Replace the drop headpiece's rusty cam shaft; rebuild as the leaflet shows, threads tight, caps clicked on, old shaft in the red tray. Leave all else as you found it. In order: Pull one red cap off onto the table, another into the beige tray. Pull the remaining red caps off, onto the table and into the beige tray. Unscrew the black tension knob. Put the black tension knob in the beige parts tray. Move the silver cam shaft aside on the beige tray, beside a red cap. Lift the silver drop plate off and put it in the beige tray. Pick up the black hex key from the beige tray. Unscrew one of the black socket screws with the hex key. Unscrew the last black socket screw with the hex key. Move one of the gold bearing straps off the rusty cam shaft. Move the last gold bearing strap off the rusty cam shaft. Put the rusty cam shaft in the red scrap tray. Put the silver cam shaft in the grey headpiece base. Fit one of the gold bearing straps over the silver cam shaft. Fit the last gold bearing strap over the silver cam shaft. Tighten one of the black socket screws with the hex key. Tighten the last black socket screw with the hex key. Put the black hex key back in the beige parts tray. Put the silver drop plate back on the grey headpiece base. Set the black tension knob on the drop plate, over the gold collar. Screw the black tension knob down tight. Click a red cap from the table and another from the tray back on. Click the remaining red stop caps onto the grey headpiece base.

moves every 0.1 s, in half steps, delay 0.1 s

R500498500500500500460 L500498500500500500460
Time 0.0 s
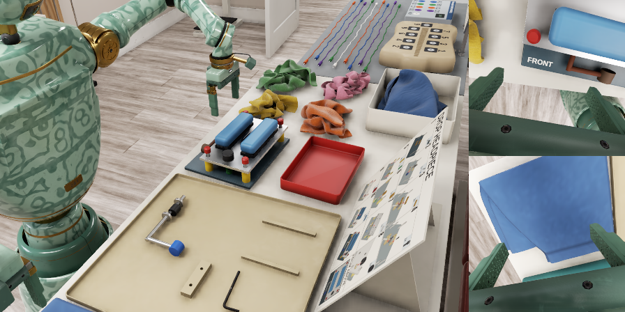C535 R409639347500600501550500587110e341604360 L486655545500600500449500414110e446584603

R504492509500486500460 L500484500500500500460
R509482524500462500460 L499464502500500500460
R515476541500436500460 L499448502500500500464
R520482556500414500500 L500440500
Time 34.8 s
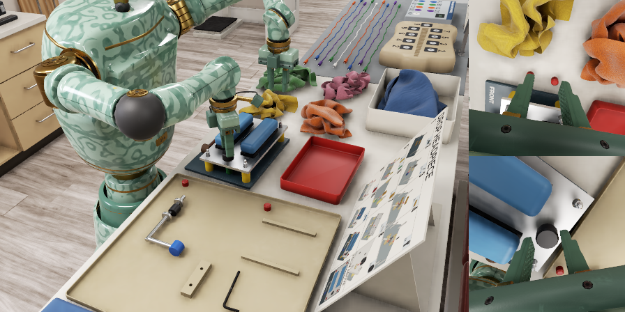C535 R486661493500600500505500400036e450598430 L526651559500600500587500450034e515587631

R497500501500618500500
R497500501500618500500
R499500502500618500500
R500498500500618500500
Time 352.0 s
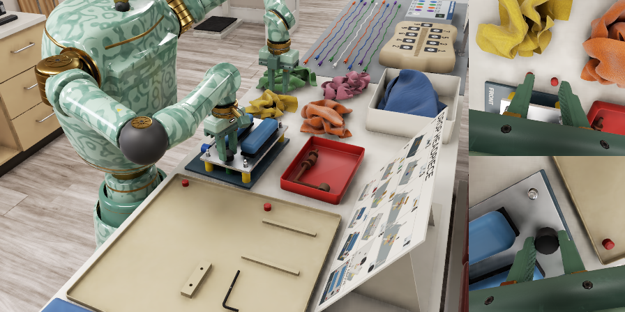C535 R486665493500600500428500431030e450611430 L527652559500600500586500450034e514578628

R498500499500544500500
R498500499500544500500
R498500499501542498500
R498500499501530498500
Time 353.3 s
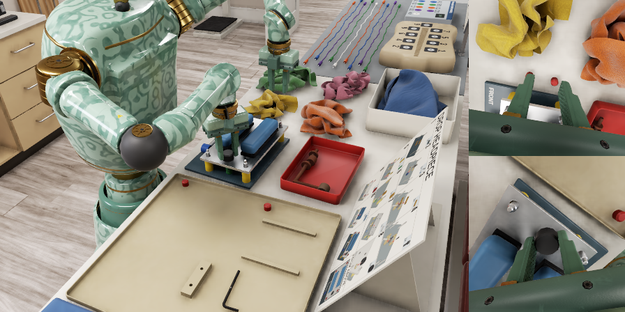C535 R486665493500600500405500468030e449615430 L527652559500600500586500450034e514578628

R497500501500538500500
R498500499500532500500
hold
R498500499500506500500
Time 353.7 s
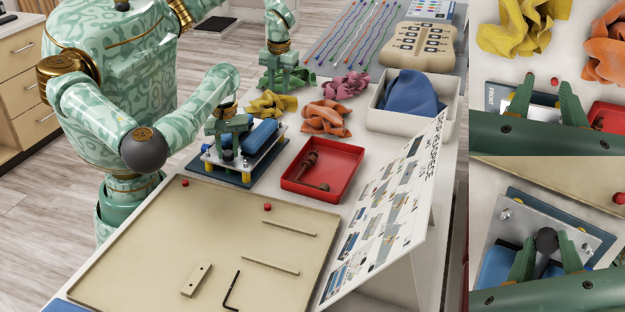C535 R486665493500600500401500487030e449616431 L527652559500600500586500450034e514578628

hold
hold
R498500499500502500510 L500498493
R498496499500502500506 L499498486
R500484500 L498498480
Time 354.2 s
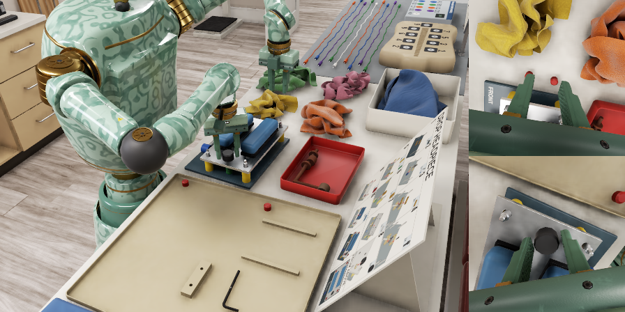C535 R486665493500600500401500488035e449616431 L527652558500600500586500450034e515578626

R500470500 L499498478
R497460501500492500500 L499498474
R491456499500480500500 L501500470
R480462495500454500500 L500508469
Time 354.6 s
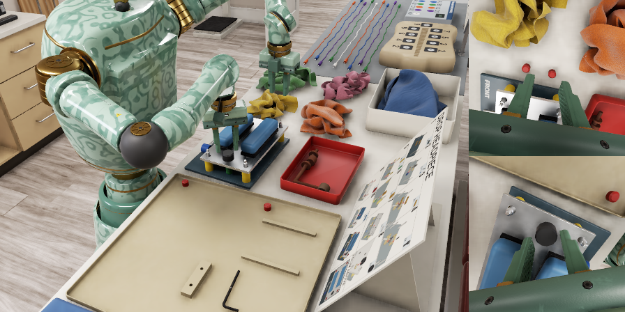C535 R485657492500600500402500481036e449611430 L527652552500600500586500450034e517577621

R468470491499428502500 L498518471
R462478489499410502500 L498528476
R460486488500402500500 L500534481
R458492489500398500500 L500538488
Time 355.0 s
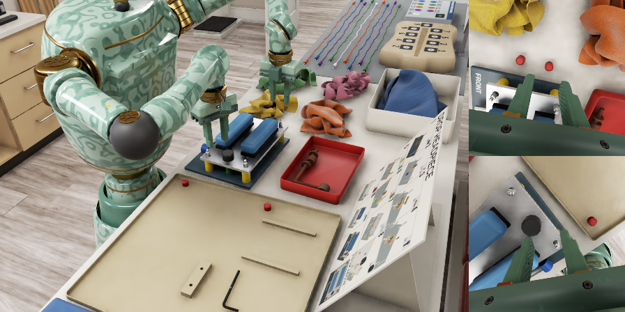C535 R478653490500600500431500428036e446603426 L527657547500600500586500450034e520580615

R458494489500400500500 L500538493
R458498489499400502500 L499538495
R458502489499398502500 L498538496
R459506487499398502500 L499534497
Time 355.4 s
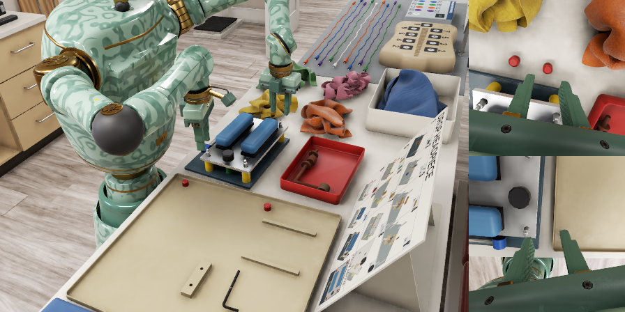C535 R469653488500600499499499400036e440598422 L527666545500600500586500450034e522584612

R459512487500400500500 L498530499
R458526489500400500500 L500524500
R458540489499402502500 L499522502
R464566490499414502500 L500520500
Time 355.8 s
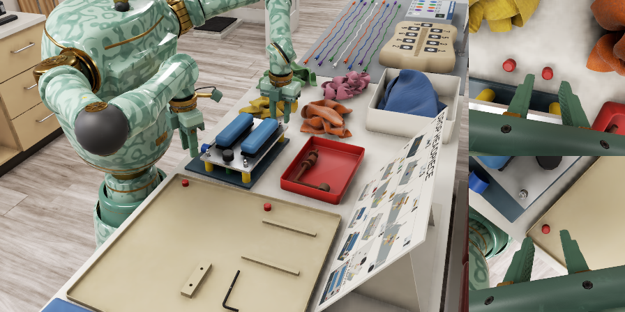C535 R460658485500600499567499426036e434596418 L527672545500600500586500450034e523587611

R472584493502434501500 L500516500
R482578494502462501500 L500514500
R492556498500484500500 L499510502
R497528501 L499506502
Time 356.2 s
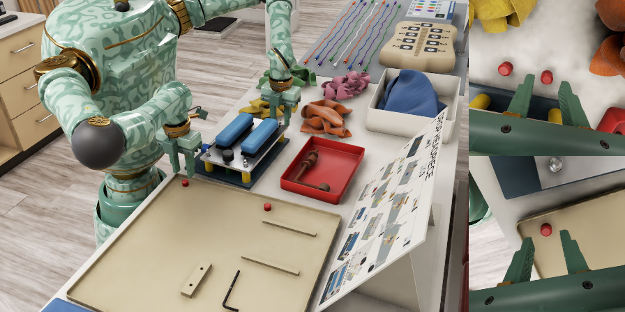C535 R457674484500600500587500451036e433603417 L527675545500600500586500450034e523589610

R499508502
hold
hold
R499512502 L498512499
R499526502500502500500 L497524498
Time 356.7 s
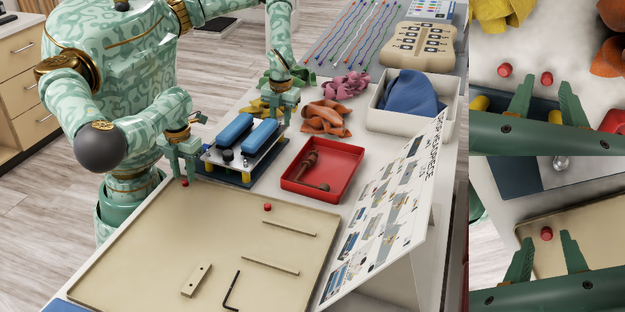C535 R457675484500600500587500451036e433605417 L527675545500600500586500450034e524590610

R500528500 L498526499
R500518500 L500518500
R497508501 L500510500
hold
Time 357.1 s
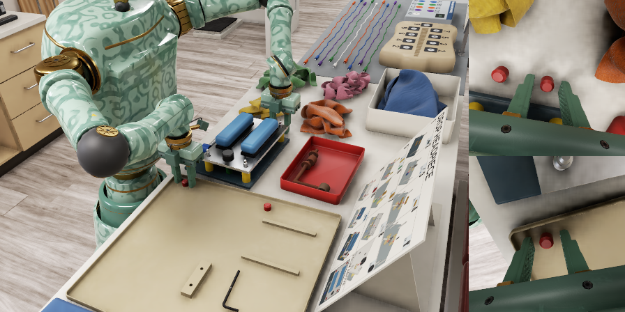C535 R457680484500600500587500451036e434607418 L527680545500600500586500450034e524592609

R500500500
hold
R500498500500500500465 L497498501500500500466
hold
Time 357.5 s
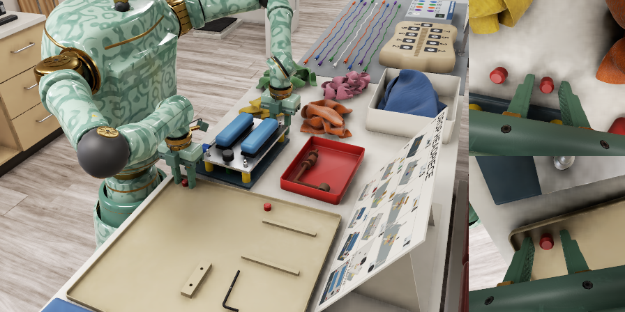C535 R457681484500600500587500451036e434607418 L527681545500600500586500450028e524592609

L500498500
hold
R499498502 L500496500
R499486502 L498486499
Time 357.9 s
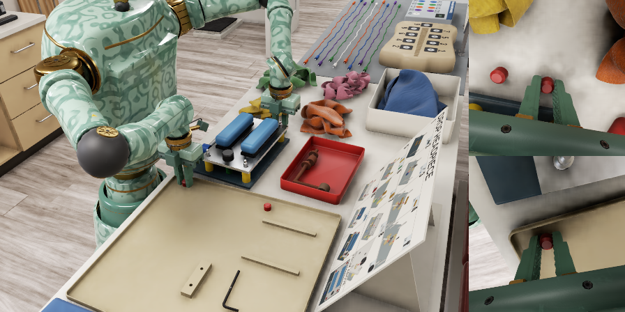C535 R457680484500600500587500451017e434607418 L527681545500600500586500450017e524592609

R499472502 L498472499
R498462499 L499464502
R500456500 L499460502e494472510
R502436504 L498442499e491462507
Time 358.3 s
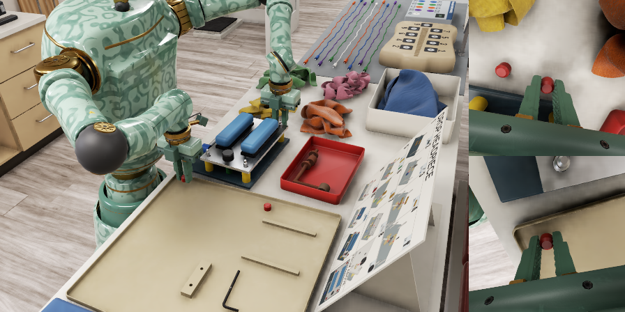C535 R457674484500600500587500450017e433603417 L527675545500600500586500450017e523588610

R508416510 L500424493
R524406521 L500408481
R540414535 L498408468
R558450548500500500500 L498438445
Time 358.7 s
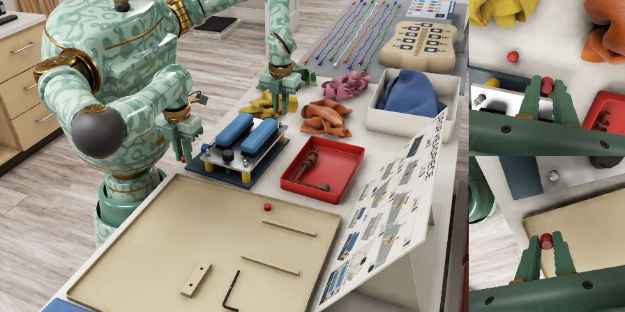C535 R460657487500600500587500451017e438592420 L527658542500600500586500450017e521578609

R563490554 L497480431
R546518539 L498512445
R524526521 L497522473
R508518510 L496516491
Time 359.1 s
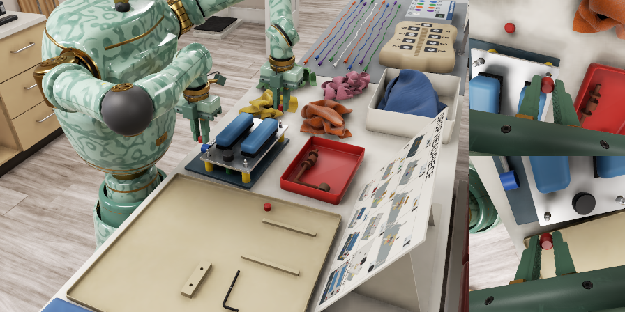C535 R471655496500600500587500451017e448593428 L526654530500600501586501450017e523578599

hold
hold
hold
R502514504 L498516496
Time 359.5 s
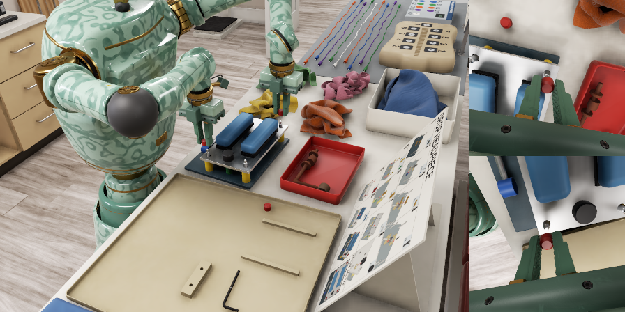C535 R471657497500600500587500450017e448593428 L526656530500600500586500449017e523579599

R505528508 L495530492
R504530505 L497530493
R502522501 L498520499
R499514502 L499514502498500499500
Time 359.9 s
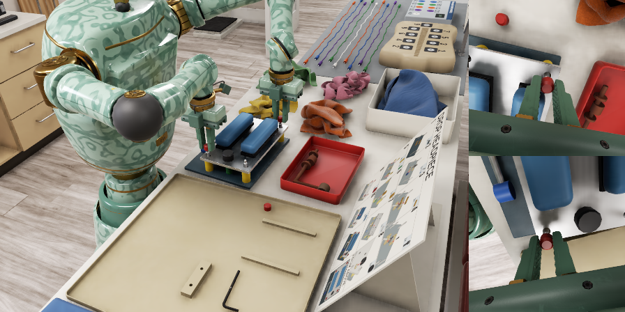C535 R472662498500600500587500451017e450597429 L525661529500600500586500450017e524582596

R500512500 L500512500
R500514500 L500514500
R498514499 L500514500
L500514500
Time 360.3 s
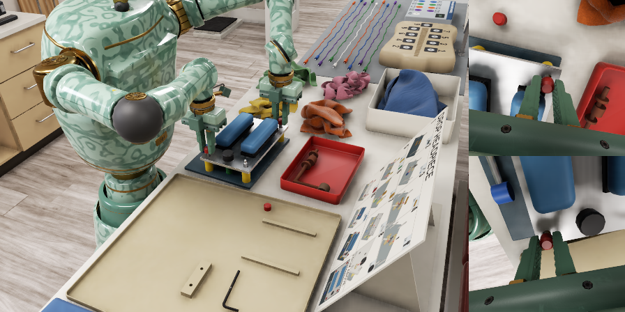C535 R472664498501600500587499450017e450598430 L525663529501600500586499450017e524583596

L500514500
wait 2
R500508500 L500508500
R500502500 L500502500
R500498500 L500498500
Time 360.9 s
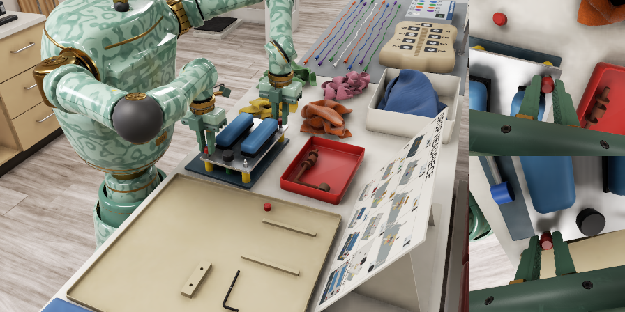C535 R472664498500600500587500450017e450598430 L525663529500600500586500450017e524583596

R500496500 L500496500
hold
hold
R500498500 L500498500
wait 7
R500500500500500500517 L500500500500500500517
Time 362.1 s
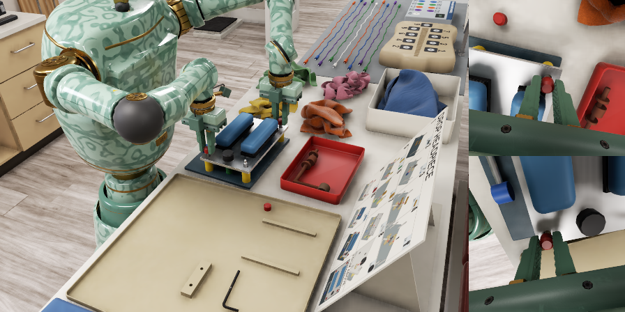C535 R472664498500600500587500450017e450598430 L525663529500600500586500450017e524583597

hold
hold
hold
L497496501
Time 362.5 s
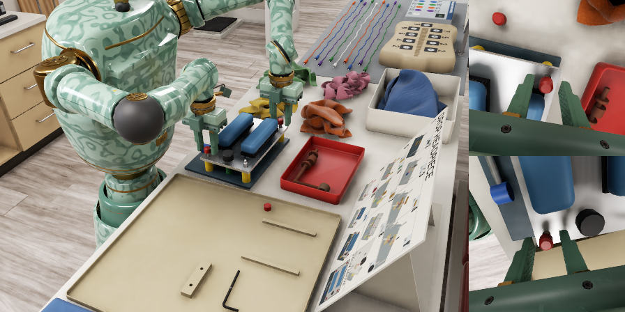C535 R472664498500600500587500450034e450598430 L526663529500600500586500450034e524583597

L499484502
L499474502
L500470500
R497494501 L498470503
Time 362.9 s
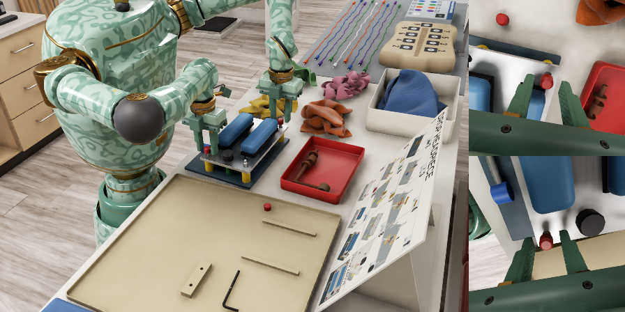C535 R472664498500600500587500450034e450598430 L526658529500600500586500450034e523581597

R498480499 L492468514
R501466498 L484468530
R505460496 L473476554
R514462485 L465490570
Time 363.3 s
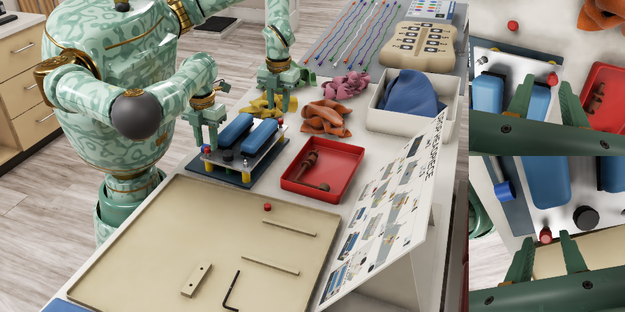C535 R473658497500600500587500450034e449594429 L522653535500600500586499450034e521577605

R535468460 L461510577
R559476435 L463532571
R576484419 L469558556
R581492411 L480574537
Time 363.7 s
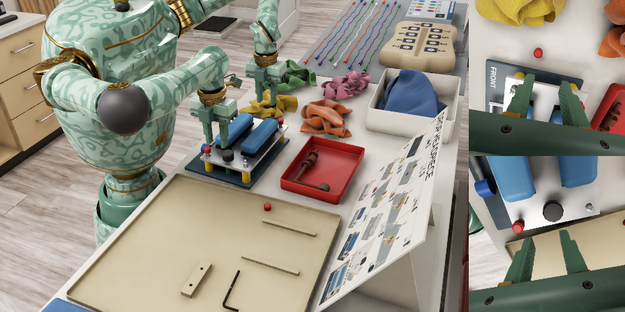C535 R484653485500600500587501450034e444590425 L515659550500600499586499450034e519581618

R583500407 L489574522
R582510409 L494566510
R579530414 L495550504
R572552422 L497534501
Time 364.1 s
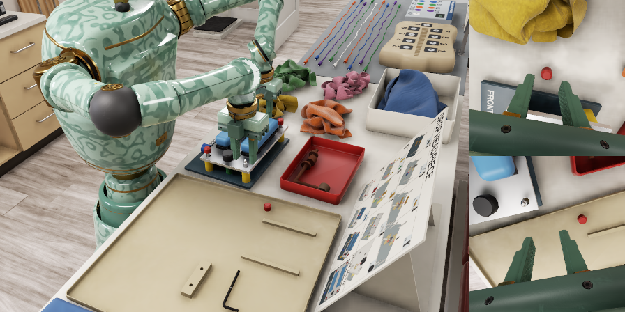C535 R501655466499600501587501450034e443591424 L514673552500600500586500450034e521589618

R555574439 L500518500
R534584462
R516574481
R504554493
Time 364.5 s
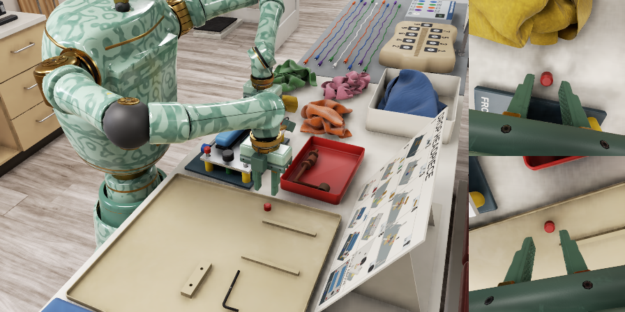C535 R510671457499600501587501450034e446600426 L514676552500600500586500450034e522590617

R500530500
hold
R500500500498500499500
hold
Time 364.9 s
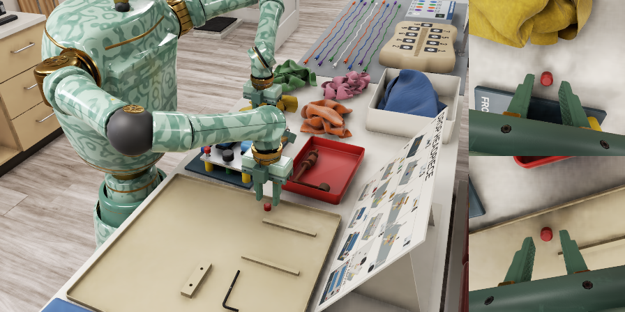C535 R510675457500600500587500450034e447602426 L514676552500600500586500450034e522590617

R499502502 L497502501
R499514502 L497514501
R499526502 L498524499e504508489
R499526502 L500524500
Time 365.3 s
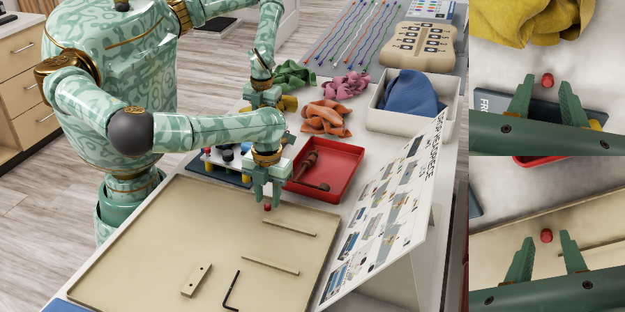C535 R510678457500600500587500450034e447604427 L514679552500600500586500450034e522591616

R499518502 L500516500
R499508502 L497508501
hold
hold
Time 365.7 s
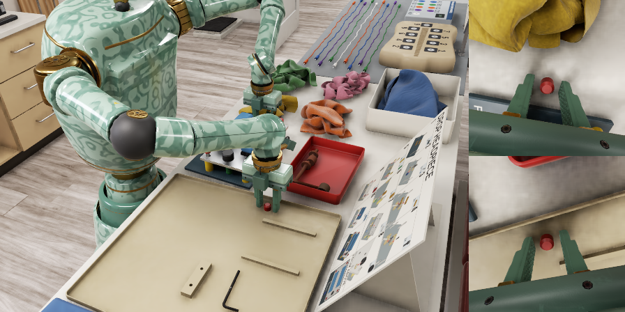C535 R510680457500600500587500450034e447605427 L514681552500600500586500450034e523592616

R500498500500500500466 L500498500500500500466
hold
hold
hold
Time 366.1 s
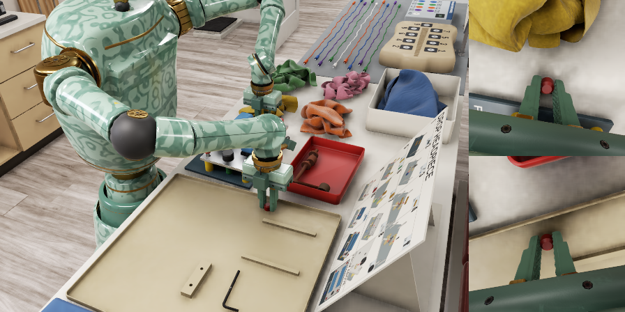C535 R510680457500600500587500450017e447605427 L514681552500600500586500450017e523592616

hold
R497490501 L499492502
R497474501 L499478502
R499460502 L500466500
R499452502 L498462499
R496434507 L498448499
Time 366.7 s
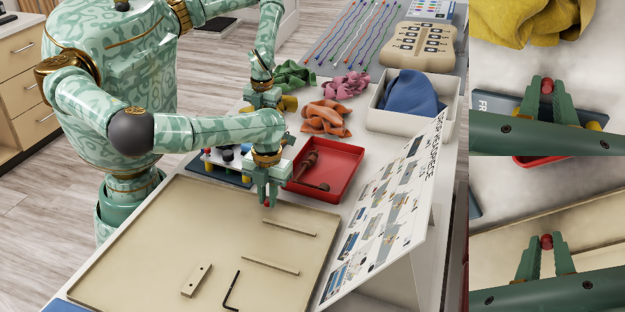C535 R510674457500600500587500450017e446601426 L514676552500600500586500450017e522589617

R491408515 L497430498
R477404542500500500500 L487412495
R462420573 L475402487
R452452592 L459422476
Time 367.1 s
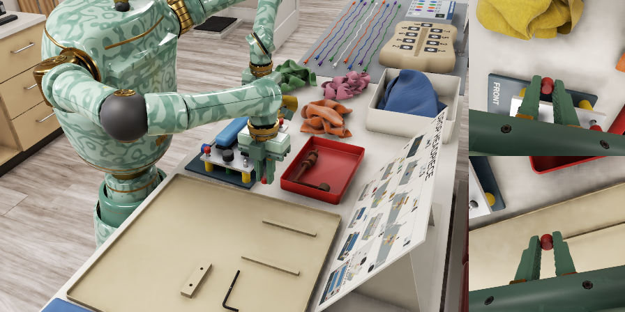C535 R507657463501600500587499450017e445590426 L512660551500600499586499450017e519580620

R448486599 L443464464e505470452
R459512580 L446502466
R475526550 L468522479
R487522525 L486522492
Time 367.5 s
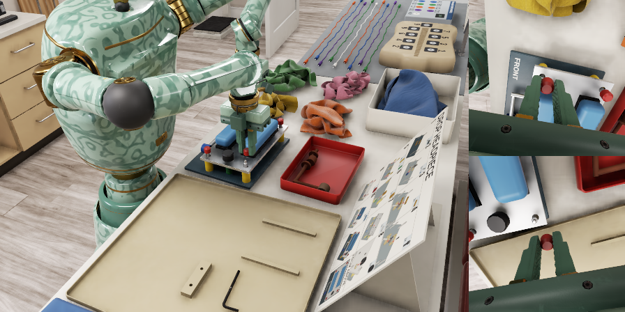C535 R498654481500600499587499450017e448590429 L502654545500600500586500450017e520577610

hold
L497502501
hold
hold
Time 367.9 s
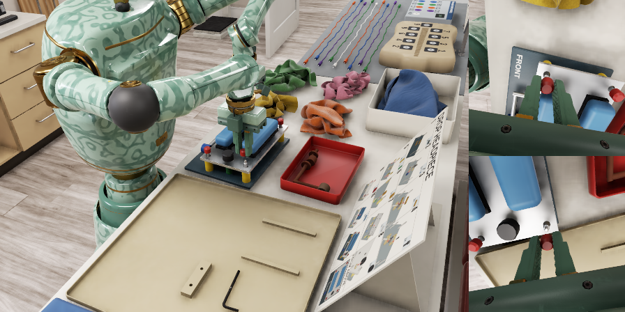C535 R497656483500600500587500450017e449591429 L501656545500600500586500450017e521578610

R501510503 L498508496
R503524507 L493522491
R503528507 L494528490
R502522504 L498522496498500499500
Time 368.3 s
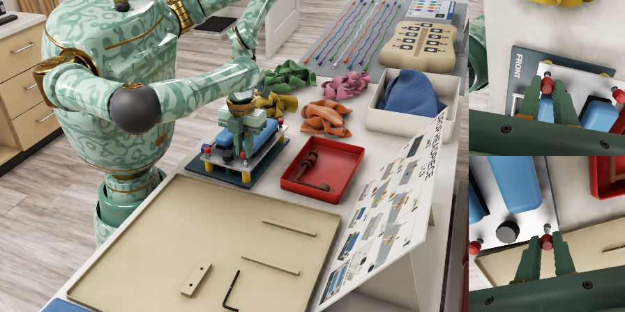C535 R497660483500600500587500450017e450594430 L500660543500600500586500450017e522580607

R499516502 L498516499
R497512501 L497514501
R498512499 L500514500
R500512500 L500512500
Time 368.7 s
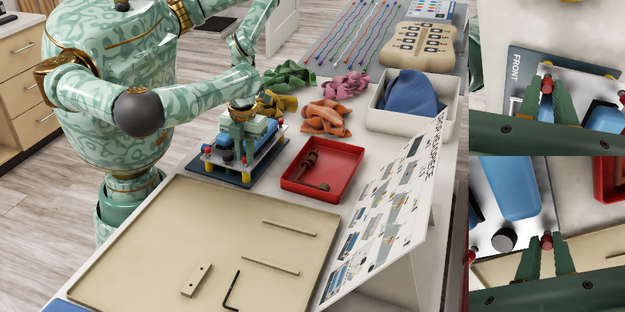C535 R498663484500600500587500450017e450595430 L500663543500600500586500450017e523582607

R500512500 L498512499
R500512500 L498512499
hold
hold
R500506500 L498506499
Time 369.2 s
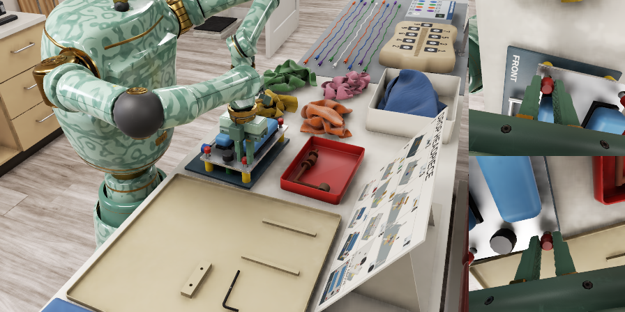C535 R498664484500600499587500450017e450596430 L500663543501600499586499450017e523582607

R500500500 L498500499
R500498500 L498498499
R498496499 L498496499
L498494499
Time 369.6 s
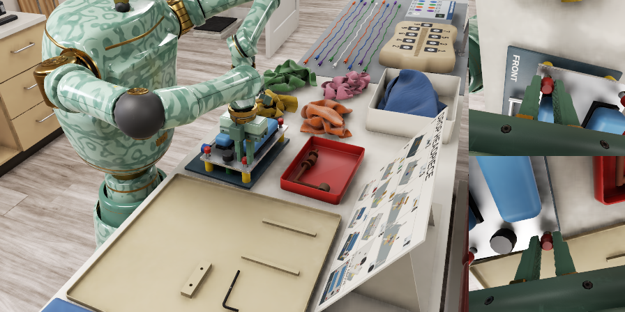C535 R498664484500600500587500451017e450596430 L500663543500600499586500450017e523582607

hold
hold
R497498501 L497498501
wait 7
R497498501500500500517 L497498501500500500517
hold
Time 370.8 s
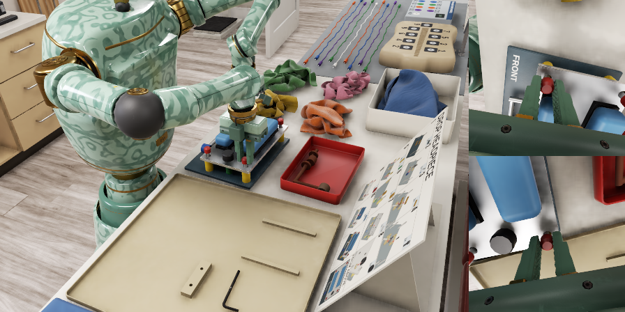C535 R498664484500600500587500450017e450595430 L500663543500600499586499450018e523582607

hold
R500500500 L500500500
R500496500 L500496500
R500482500 L500482500
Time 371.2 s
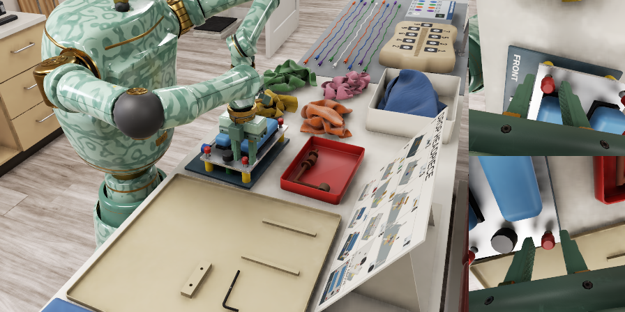C535 R497663484500600500587500450034e450595430 L500663543500600499586499450034e522582607

R500466500 L500468500
R498458499 L500462500
R496452500 L500458500
R487434495 L506442506502500501500
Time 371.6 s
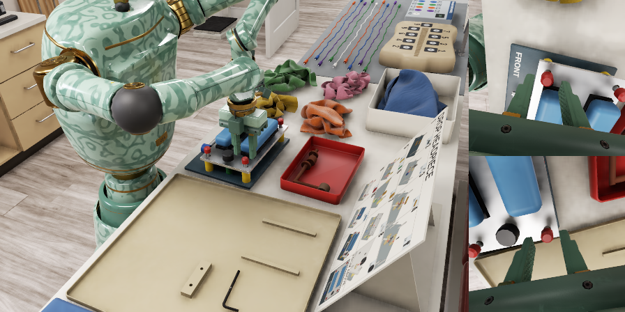C535 R497656484500600500587500450034e449590430 L500656543500600499586499450034e521578609

R469420489 L515426514
R440428476 L535424530
R414446465 L558436548
R399472459 L572464559
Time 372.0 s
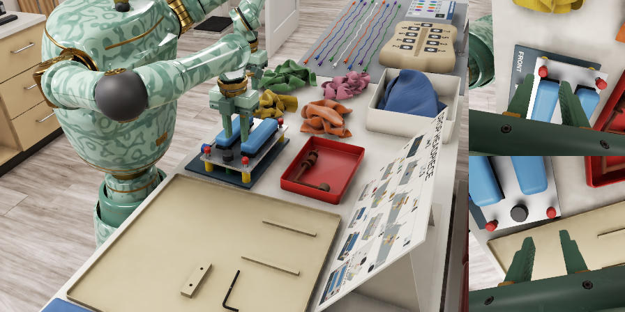C535 R488642480501600500587499450034e439582423 L506642548500600499586500449034e515572621

R402492461 L574488560
R422502467 L561502550
R444504476 L543504537
R469504489 L523504520
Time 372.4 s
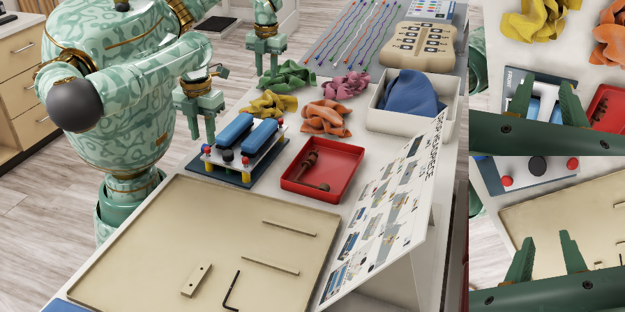C535 R470640472501600500587499450034e424583415 L520639559500600499586500449034e511576631

hold
R498500499
hold
hold
